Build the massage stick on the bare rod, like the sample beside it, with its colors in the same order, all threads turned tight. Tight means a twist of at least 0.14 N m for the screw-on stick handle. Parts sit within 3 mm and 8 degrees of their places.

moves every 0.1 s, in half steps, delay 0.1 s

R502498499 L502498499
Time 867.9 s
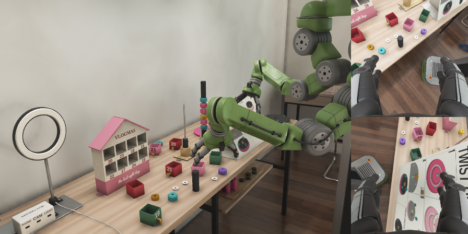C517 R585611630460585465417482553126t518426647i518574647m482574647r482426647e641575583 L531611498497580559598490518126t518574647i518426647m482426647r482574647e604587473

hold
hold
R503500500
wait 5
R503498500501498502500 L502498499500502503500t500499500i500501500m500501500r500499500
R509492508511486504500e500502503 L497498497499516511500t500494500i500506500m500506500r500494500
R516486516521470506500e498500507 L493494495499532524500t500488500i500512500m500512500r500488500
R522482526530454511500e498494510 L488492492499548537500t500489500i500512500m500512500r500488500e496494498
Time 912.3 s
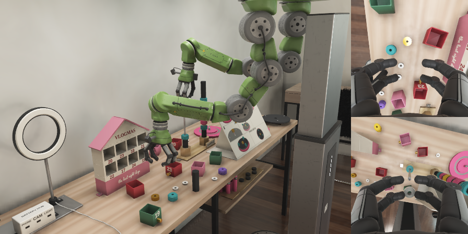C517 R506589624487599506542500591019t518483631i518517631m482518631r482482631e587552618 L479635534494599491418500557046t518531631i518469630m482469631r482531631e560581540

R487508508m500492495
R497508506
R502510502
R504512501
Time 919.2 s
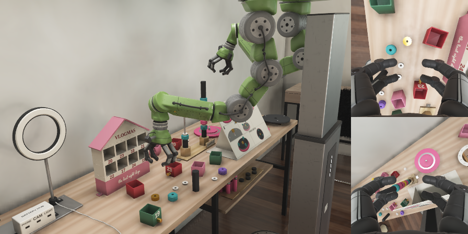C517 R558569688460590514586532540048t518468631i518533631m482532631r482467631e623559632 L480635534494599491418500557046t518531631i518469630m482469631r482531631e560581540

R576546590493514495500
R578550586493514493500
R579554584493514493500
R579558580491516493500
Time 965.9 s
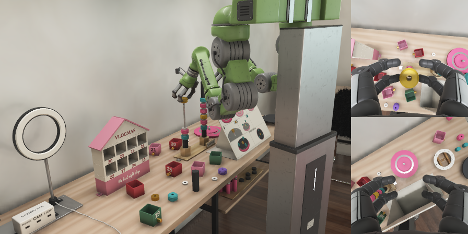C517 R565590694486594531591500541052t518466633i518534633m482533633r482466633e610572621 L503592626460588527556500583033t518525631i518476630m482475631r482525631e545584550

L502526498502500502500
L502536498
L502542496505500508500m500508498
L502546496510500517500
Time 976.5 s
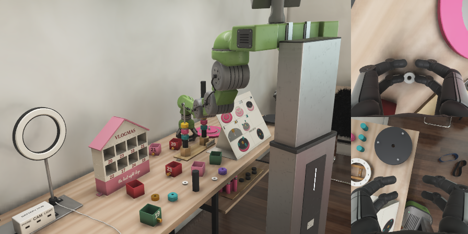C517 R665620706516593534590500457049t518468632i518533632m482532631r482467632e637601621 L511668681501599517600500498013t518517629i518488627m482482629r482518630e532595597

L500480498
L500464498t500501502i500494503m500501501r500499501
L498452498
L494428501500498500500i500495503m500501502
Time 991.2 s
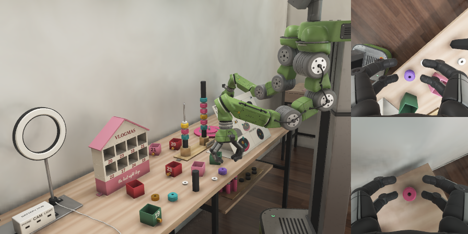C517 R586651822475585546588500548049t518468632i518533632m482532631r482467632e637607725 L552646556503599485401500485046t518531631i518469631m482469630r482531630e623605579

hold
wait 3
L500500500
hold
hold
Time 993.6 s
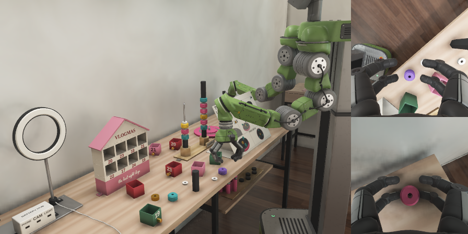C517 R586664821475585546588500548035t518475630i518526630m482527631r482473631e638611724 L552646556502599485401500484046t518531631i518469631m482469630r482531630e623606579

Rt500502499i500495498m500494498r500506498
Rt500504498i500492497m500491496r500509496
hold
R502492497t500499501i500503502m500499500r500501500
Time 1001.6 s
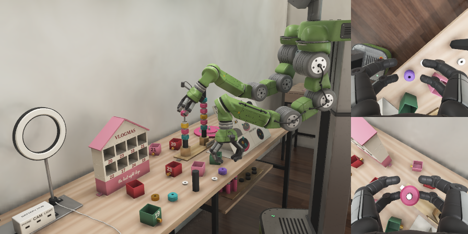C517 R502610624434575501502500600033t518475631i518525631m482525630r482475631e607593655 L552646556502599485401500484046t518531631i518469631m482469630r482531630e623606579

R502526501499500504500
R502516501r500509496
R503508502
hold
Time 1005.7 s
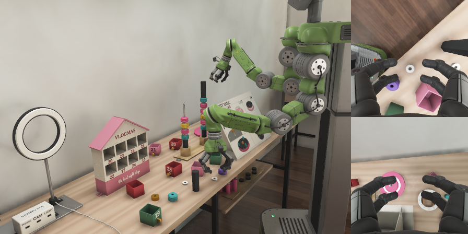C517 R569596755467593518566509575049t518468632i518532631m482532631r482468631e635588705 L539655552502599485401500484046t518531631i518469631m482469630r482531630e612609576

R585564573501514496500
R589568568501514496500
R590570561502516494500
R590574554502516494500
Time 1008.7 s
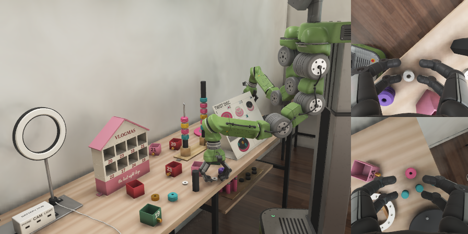C517 R622642786483594530587500549049t518468632i518532631m482532631r482468631e655612699 L538667552503599485401500484034t518526630i518476630m482476629r482524630e612613577

hold
Lm500498501
Lm500498501r500502501
hold
Lt500496500i500503500m500501501r500499501
Lt500494500i500505500m500504501r500496501
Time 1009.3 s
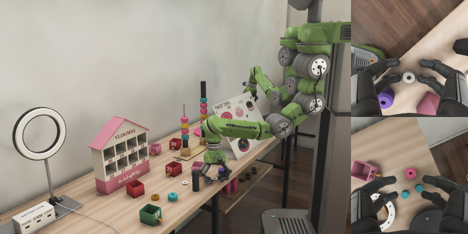C517 R622642786483594530587500549049t518468632i518532631m482532631r482468631e655612699 L538668552502599485401500484033t518524631i518475630m482476630r482524630e612614577

hold
L501502498t500497500i500505500m500504500r500496500
Lt500498500i500504500m500504500r500496500
hold
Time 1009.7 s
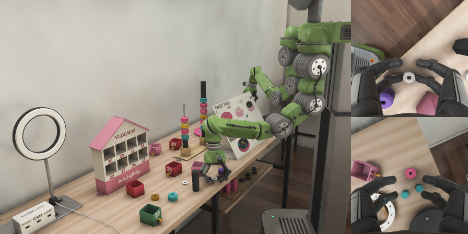C517 R622642786483594530587500549049t518468632i518532631m482532631r482468631e655612699 L538668552502599485401500484022t518519631i518481630m482480630r482520630e612614576

Lt500501499i500502499m500502499r500498499
Lt500500498i500504498m500505498r500495498
Lt500498498i500506497m500507497r500492497
Lm500507497r500493497
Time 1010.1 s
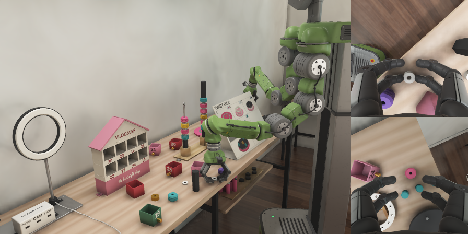C517 R622642786483594530587500549049t518468632i518532631m482532631r482468631e655612699 L538668552502599485401500484017t518518629i518485629m482481629r482519629e612614576

Lt500496499i500505498m500509497r500492497
hold
L501498498
L501490498t500503503i500493504m500501502r500499502
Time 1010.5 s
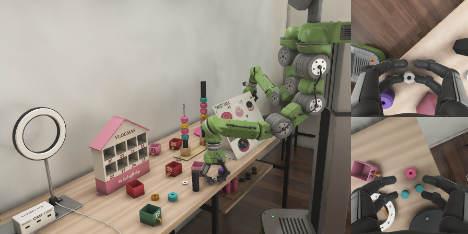C517 R622642786483594530587500549049t518468632i518532631m482532631r482468631e655612699 L538668552502599485401500484009t518514628i518490627m482482630r482518629e612614576

L501482498i500493504
L500470500
L502458501500504500500
L502438507500514500500m500502499r500497499
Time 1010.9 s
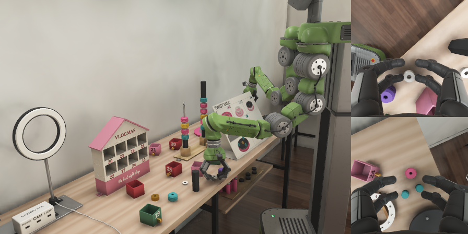C517 R622642786483594530587500549049t518468632i518532631m482532631r482468631e655612699 L538664552502599485401500485019t518518631i518483631m482481632r482519632e612613576

L503420512500526500500m500503499
L502416520501540498500m500503498
L502422527502552497500r500497498
L500432536502556497500m500504498r500496498
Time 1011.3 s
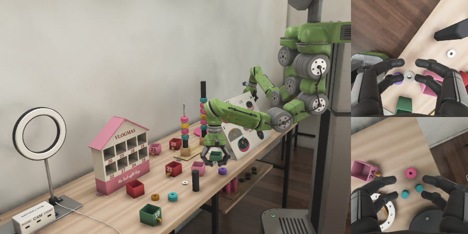C517 R622642786483594530587500549049t518468632i518532631m482532631r482468631e655612699 L538647556499599486400500508019t518518631i518483631m482481632r482519632e612607577

L496440543503558500500
L493442551502558501500m500504498r500496498
L491440559500558500500
L487436571500556500500
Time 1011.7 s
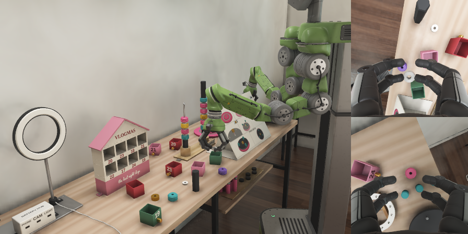C517 R622642786483594530587500549049t518468632i518532631m482532631r482468631e655612699 L537633568493599488415500553019t518518631i518483631m482481631r482519631e613597581

L482430580502556501500r500496498
L479426588502556501500m500505498
L476424591502556501500r500495498
L472422590500554500500
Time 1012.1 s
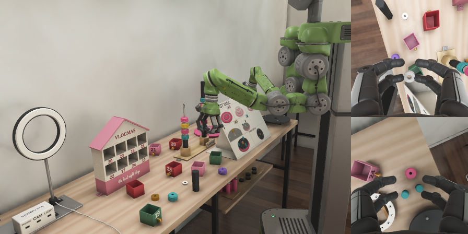C517 R622642786483594530587500549049t518468632i518532631m482532631r482468631e655612699 L533619584488599492440500580019t518518631i518483631m482481631r482518631e611589585

L470420589500552500500
L469418588502552501500m500505497r500495497
L469418585502554501500
L467422581502552501500
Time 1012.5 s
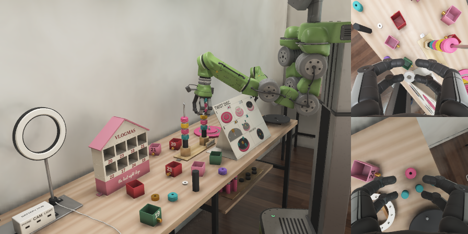C517 R622642786483594530587500549049t518468632i518532631m482532631r482468631e655612699 L526602604486599496476500597019t518518631i518483631m482482631r482518631e604575591

L465430577502548501500m500506498
L463450565502542501500r500495498
L465472551500532503500
R502498497 L472494529500518503500r500494498
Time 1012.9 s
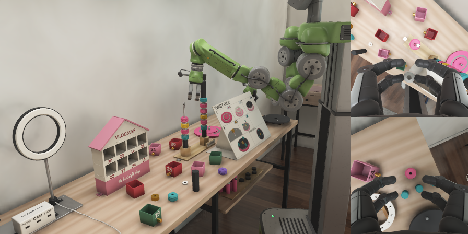C517 R622643786483594530587500549049t518468632i518532631m482532631r482468631e655612699 L518590619486599501510501600019t518518631i518483631m482482631r482518630e594561598

L480506512502508501500
L490508503m500506497
hold
hold
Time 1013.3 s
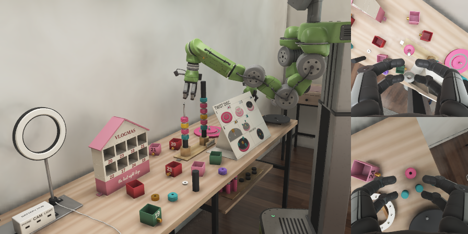C517 R622642786483594530587500549049t518468632i518532631m482532631r482468631e655612699 L514590623486599502516500599019t518518631i518483631m482482631r482518631e590560601

hold
hold
L486496499
L470496502m500507498
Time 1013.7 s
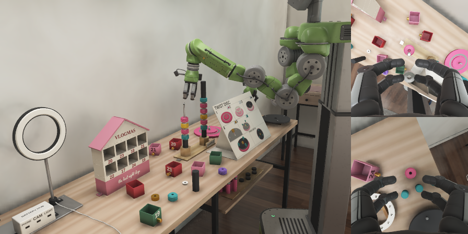C517 R622643786483594530587500549049t518468632i518532631m482532631r482468631e655612699 L514590623486599502516500599019t518518631i518483631m482482630r482518631e590560601

L460500502r500493498
L460504502
L468506502m500507497
L479508501r500493497
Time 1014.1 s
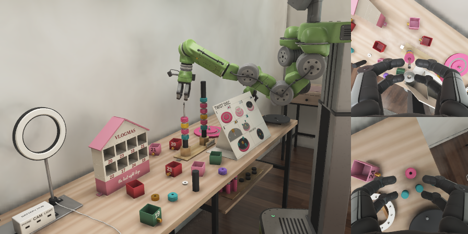C517 R622643786483594530587500549049t518468632i518532631m482532631r482468631e655612699 L505591624486599502516500599019t518518631i518483631m482482631r482518631e583558602

L490508500
L497508498
L500512497
L502514497m500507496r500493496
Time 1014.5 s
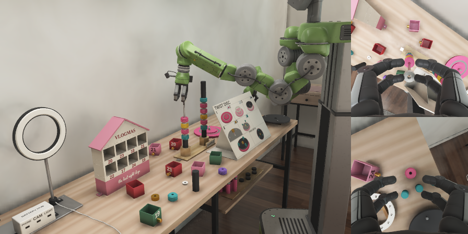C517 R622642786483594530587500549049t518468632i518532631m482532631r482468631e655612699 L502593624486599502516500599019t518518631i518483631m482482631r482518631e581559603

L502514497
L502510497
L502506497
hold
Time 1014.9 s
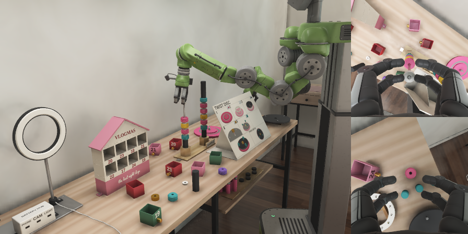C517 R622643786483594530587500549049t518468632i518532631m482532631r482468631e655612699 L503596624486599502516500599019t518518631i518483631m482482631r482518631e581561602

hold
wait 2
L502508497500500503500
L502518497502500507500
L504522498502500514500
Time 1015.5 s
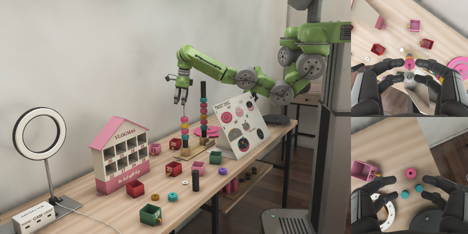C517 R622643786483594530587500549049t518468632i518532631m482532631r482468631e655612699 L502598624483599502516500599019t518518631i518483631m482482631r482518631e582564602

L504522498504500521500r500492496
L504520498505502527500
L507520498505500532500
L507520498505500535500
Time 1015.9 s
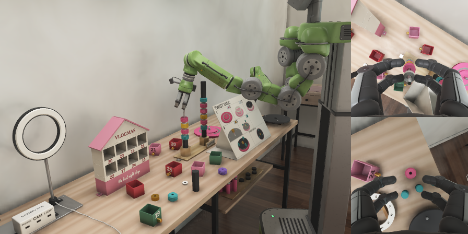C517 R622642786483594530587500549049t518468632i518532631m482532631r482468631e655612699 L502602624465594505516500599019t518518631i518483631m482482631r482518630e590579601

L507520498507500533500
L505520497507500533500
L507522495505500532500
L505522497503500528500m500508496
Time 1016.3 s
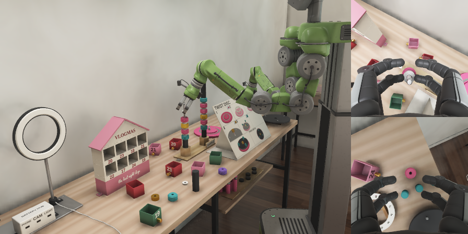C517 R622643786483594530587500549049t518468632i518532631m482532631r482468631e655612699 L503606624445583509516500599019t518518631i518483631m482482631r482518630e599591599

L504518498504500521500
L504514498503500512500r500492497
L504512498501500508500
hold
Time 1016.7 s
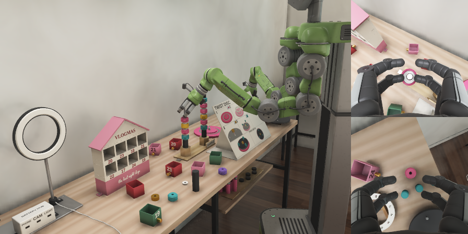C517 R622643786483594530587500549049t518468632i518532631m482532631r482468631e655612699 L503609624434575510516500599019t518518631i518483631m482482630r482518630e607602596

hold
hold
hold
hold
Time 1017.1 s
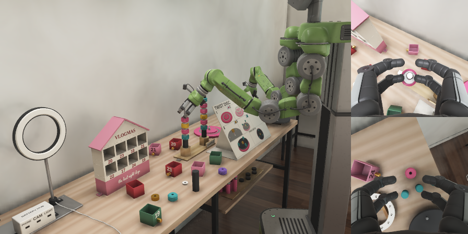C517 R622643786483594530587500549049t518468632i518532631m482532631r482468631e655612699 L503610624434574510516500599019t518518631i518483631m482482630r482518630e608602596

R494510521 Lt500504500i500495500m500503497r500497498
R485524542 Lt500510500i500489500m500496497r500504498
R482532552 L501500498t500514501i500485502m500489500r500512500
R484534549 L504496498t500512502i500488502m500485502r500515502
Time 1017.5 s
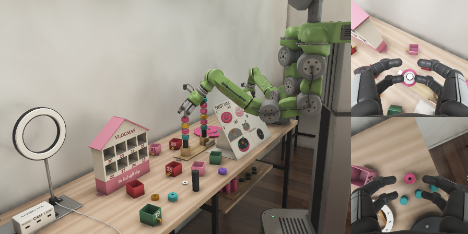C517 R620646791484594529587500550049t518468632i518532631m482532631r482468631e653612703 L503610624434574510516500599033t518525631i518476631m482480628r482520629e608602596

R491530531 L517484495m500488504r500513504
R497524510 L535470492501498498500m500493503r500507503
R501512498 L560462486503492492500m500497502
R502502497502500501500 L575466476503486487500
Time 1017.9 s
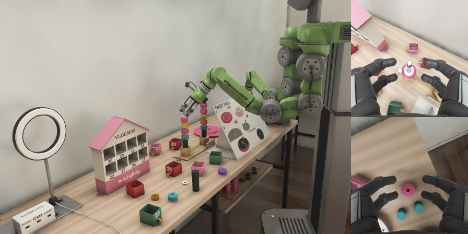C517 R618653797484594529587500549049t518468632i518532631m482532631r482468631e652613708 L510605623435575510514499599052t518534633i518467633m482467633r482534633e611601596

L572488445505478481500
L557510412506472477500
L538518387505474478500
L521514377502478481500
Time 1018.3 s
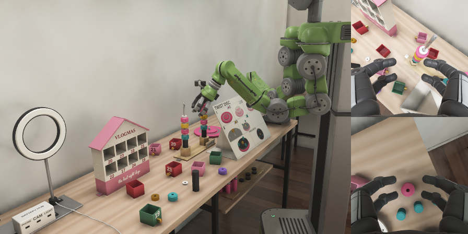C517 R618653797483594529587500549049t518468632i518532631m482532631r482468631e652613708 L522605610444583503498495600052t518534633i518467633m482466633r482534633e616600592

L515510372502480484500
L515510372503480487500
L514510373500480487500
L512510375500480487500
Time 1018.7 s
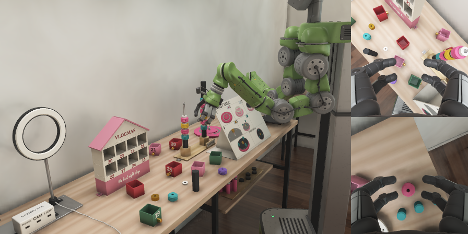C517 R618653797483594530587500549049t518468632i518532631m482532631r482468631e652613708 L525607583453588498483493598052t518534633i518467633m482466633r482534633e617598585

L515514382498478486500
L516518390498476486500
L516518408497478488500
L516516428496480489500
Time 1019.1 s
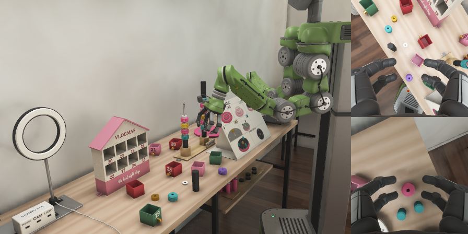C517 R618653797483594530587500549049t518468632i518532631m482532631r482468631e652613708 L528611559463592491467496594052t518534633i518467633m482466633r482534633e615596578

L513512452496486492500
L509510469498490496500
L504504485
L504500495498498499500
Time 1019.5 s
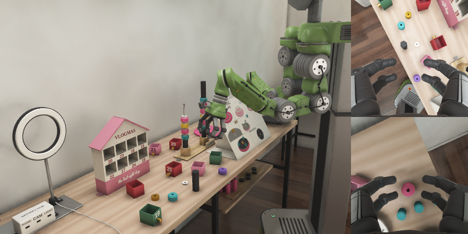C517 R618653797483594530587500549049t518468632i518532631m482532631r482468631e652613708 L531614549468594486459499591052t518534633i518467633m482466633r482534633e614595575

hold
hold
R499514494
R498532493
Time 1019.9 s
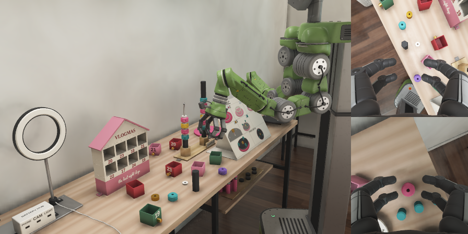C517 R618653797483594530587500549049t518468632i518532631m482532631r482468631e652613708 L531613549469594486458500591052t518534633i518467633m482466633r482534633e614594575

R498548493
R498552496
R500542497
R501526498
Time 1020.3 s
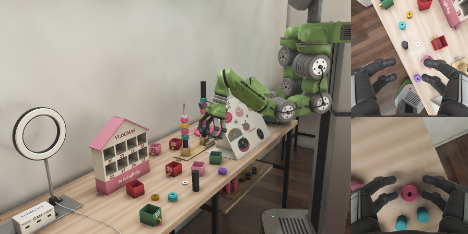C517 R617663796483594529587500549049t518468632i518532631m482532631r482468631e652616706 L531614549469594486458500591052t518534633i518467633m482466633r482534633e614594575

R501512498
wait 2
Rt500502499i500497499m500498499r500503499
Rt500505499i500495499m500496499r500505499
Rt500504499
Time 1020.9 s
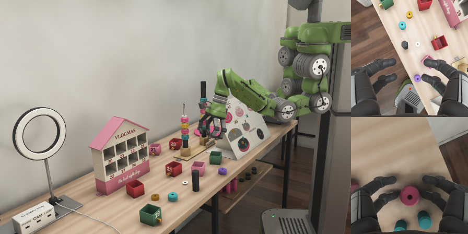C517 R617666796483594530587500549046t518469631i518531631m482531631r482469631e652617705 L531614549469594486458500591052t518534633i518467633m482466633r482534633e614594575

Rt500504500i500495500m500495500r500505500
Rt500501500i500499500m500499500r500501500
Rt500503499i500496499m500496499r500504499
Rt500505498i500494497m500493497r500507497
